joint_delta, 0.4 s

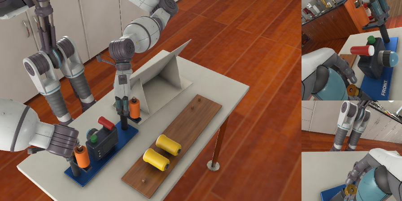R joints 89 67 -106 99 119 -76 -112, 481 -369 150, 0 -1 -100, -70 72 -1, 17, tips 21 38 153, 34 76 154, 9 75 154. L joints 56 35 -76 124 31 -68 40, 478 -69 152, 0 0 -100, -71 70 0, 30, tips 22 -33 153, 33 -83 155, 9 -83 154. Torso joints 558. Base. Camera 1124 -718 1080, -43 57 -70, 80 60 0

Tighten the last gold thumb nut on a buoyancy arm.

R485566505538530659687485t503526491i497486495m499490496 L501500500500500499500499t500500500i500500500m500501500 B500500500
